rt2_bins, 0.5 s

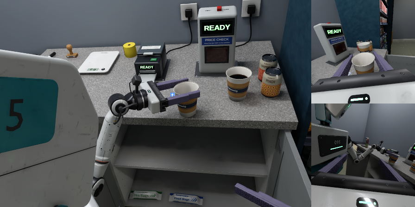R 332 -87 1065, -24 97 -7, 97 24 5, 128. L 605 334 1021, 97 -24 -10, -24 -97 0, 79. Camera 129 -267 1553, 38 70 -61, 82 -56 -13

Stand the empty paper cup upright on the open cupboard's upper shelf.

0 128 128 128 128 128 128 0 140 117 115 127 128 118 100
